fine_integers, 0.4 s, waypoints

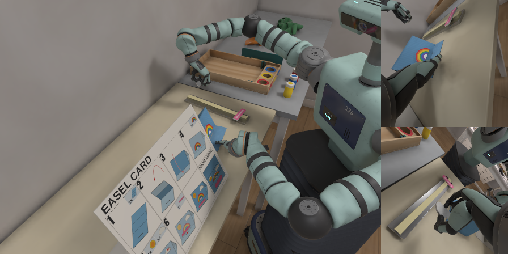R 458 -438 125, 16 -12 -98, -72 66 -20, 12, tips 14 22 91, 15 55 91, 5 38 53. L 414 -98 -9, 1 0 -100, -23 97 0, 25, tips 46 -87 62, 22 -121 82, 3 -129 86. Base. Camera 690 540 737, -15 -74 -65, -98 20 0
45830,-43792,12505,-12244,27717,-2649,1213,1425,2174,9097,1513,5529,9126,518,3765,5300,41432,-9772,-934,-3609,31134,8,2477,4629,-8729,6208,2236,-12064,8154,349,-12867,8572,0,0,0

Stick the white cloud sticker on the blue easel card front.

44125,-33675,16492,-12323,24258,-7813,0,1567,3428,8589,1616,4558,8673,518,3716,5364,41424,-9585,-1643,-3622,31228,747,991,4596,-8741,6224,2230,-12060,8160,380,-11041,10167,-4,-19,0
